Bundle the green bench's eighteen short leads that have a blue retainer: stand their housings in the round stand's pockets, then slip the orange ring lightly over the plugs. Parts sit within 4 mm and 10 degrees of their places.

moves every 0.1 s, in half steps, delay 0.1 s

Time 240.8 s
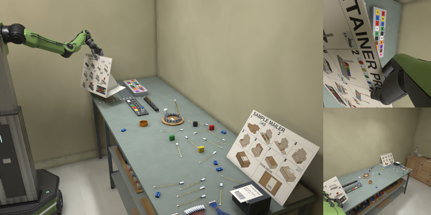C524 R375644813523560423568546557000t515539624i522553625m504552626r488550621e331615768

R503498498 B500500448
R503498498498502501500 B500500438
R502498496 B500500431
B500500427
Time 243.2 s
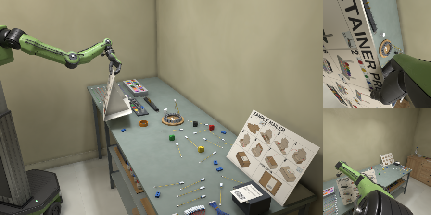C524 R417650728481561423587547515000t515539624i522553625m504552626r488549620e356619709

R497546501e500544500
R497538501e500542500
R498536499e500540500
R500528500e503536499
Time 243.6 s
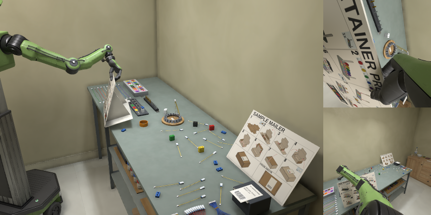C524 R417660728481560423587547515000t515539624i522553625m504552626r488549620e356629709

R500516500e503524499
hold
hold
hold
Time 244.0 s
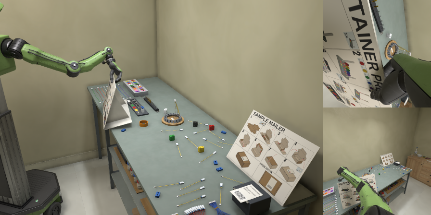C524 R417663728481561423587547515000t515539624i522553625m504552626r488550621e356634709

hold
R505502503501500503500
R513504506504498504500
R521506508506496505500
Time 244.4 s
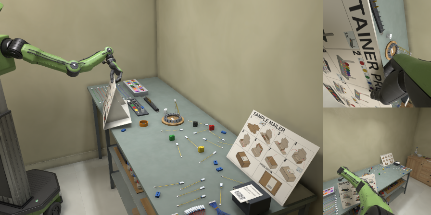C524 R418664728481561423587547516000t515539624i522553625m504552626r488550620e356633710

R524508510508494506500
R530510511511494505500
R534512512512492504500
R530512512510492503500
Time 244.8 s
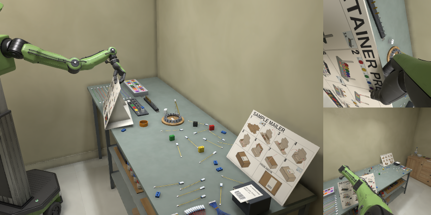C524 R424666730480565427584550523000t515539624i522553625m504552626r488550620e357630715

R521510511506492501500
R516508508504494500500
R513508506504496500500
R508508506t501518493
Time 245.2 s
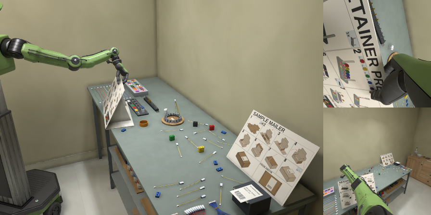C524 R428667731483569429582550529000t514539624i521552625m504552626r488550620e358626718

hold
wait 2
Rt502510497i499495498m500499499r500498499
Rt499500500i500499500m500499500r500499500
Rt500499500i500502500m500502500r500502500
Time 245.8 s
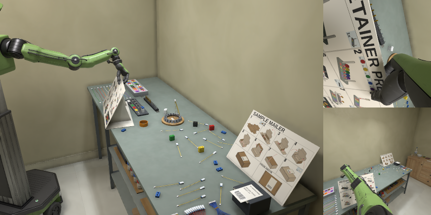C524 R429668732484570430582549530000t513538624i521552625m504552625r488550620e358625718

Rt500498500i500503500m500503500r500503500
R500504500t501498499i500505500m500505500r500505500
Rt502493499i500508500m500510500r500509500
Rt502484499i500516500m500513499r500514501
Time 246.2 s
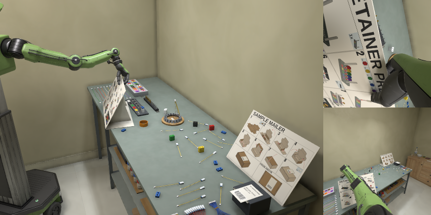C524 R429669732484569430581550530006t512534624i521556625m504555625r488554620e358626718

Rt502478500i500520501m500515500r500517501
Rt501485500i500516501m500515500
Rm500512500r500512500
Rt501500500i500503500m500507500r500508500
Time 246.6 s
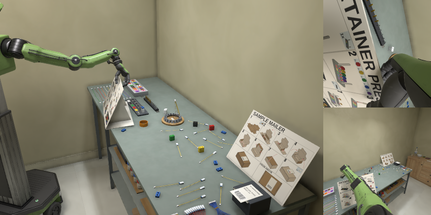C524 R429669732484569430582549530045t515515624i521576626m504573625r488571621e357626718

Rt500501500r500506500
hold
Rt500501500
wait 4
R499500502
hold
hold
hold
R502494505501498498500
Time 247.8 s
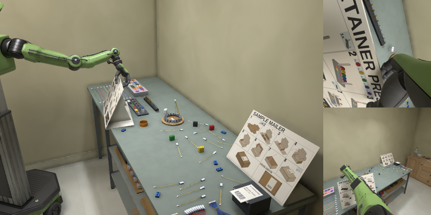C524 R429669732484570430582549530047t515516624i521577626m504578625r488578621e357626718

R502488510503498499500
R502484514504498500500
R502482514505498498500
R504478518506496496500
